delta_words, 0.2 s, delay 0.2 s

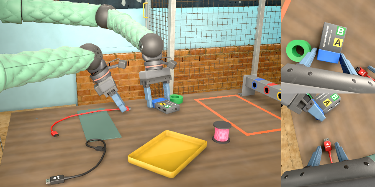R -68 386 1040, 49 87 9, 18 0 -98, 41. L 65 388 1083, 13 97 -20, -82 0 -57, 71. Camera 403, 0 31 95, 100 0 0

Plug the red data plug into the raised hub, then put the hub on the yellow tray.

R down 1 ccw 1 close 40 L away 1 tipaway 0 close 3
